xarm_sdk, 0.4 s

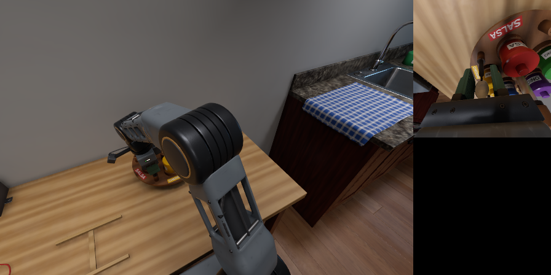R 498 98 132, 0 -14 -99, 100 2 0, 33. Base. Camera 14 128 660, 67 -34 -66, -46 -89 0
arm.set_servo_cartesian([497.7, 97.7, 132.2, -179.9, 7.8, 91.0])
arm.set_gripper_position(299)
base.move(0.0, 0.0, 0.0)

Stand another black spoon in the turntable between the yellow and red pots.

arm.set_servo_cartesian([498.6, 95.6, 138.3, -179.9, -0.3, 91.2])
arm.set_gripper_position(172)
base.move(0.1, 0.0, 0.0)
